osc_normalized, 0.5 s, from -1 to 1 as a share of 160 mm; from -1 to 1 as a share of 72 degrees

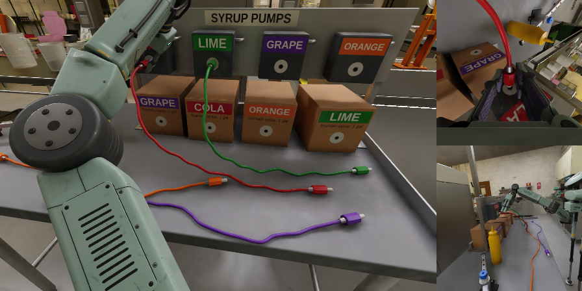R 791 391 291, 31 62 -72, -6 77 63, 24. Camera 242 22 429, 79 20 -58, 25 -97 0

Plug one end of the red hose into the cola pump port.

[0.087, 0.011, -0.001, 0.000, 0.000, 0.000, 1.00]
